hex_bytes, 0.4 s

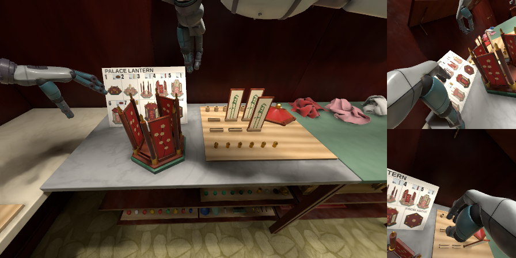R -6 112 505, 2 100 7, 33 -7 94, 18, tips 21 39 153, 34 78 154, 9 77 154. L -408 227 449, 24 94 26, -65 35 -68, 119, tips 22 14 152, 30 -130 154, 6 -130 154. Base. Head -1 39. Camera 433, 0 63 78, 100 0 0

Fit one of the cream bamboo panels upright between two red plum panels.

45BB2B84A7EB815650D88800800800800800800800800800800800800800800800000800800800800800800800800800800800800800800
